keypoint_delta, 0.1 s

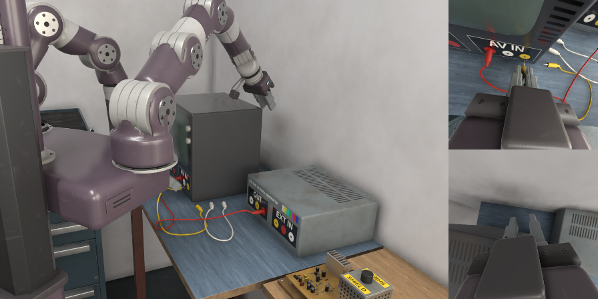R 156 283 1307, 45 78 44, 70 0 -72, 27. L -146 527 1163, 65 70 29, 42 -1 -91, 11. Base. Camera 585, 1 33 95, 100 -3 0

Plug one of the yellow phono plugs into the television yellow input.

R500500500500500500500500500 L507500503496500510505500490 B500500500
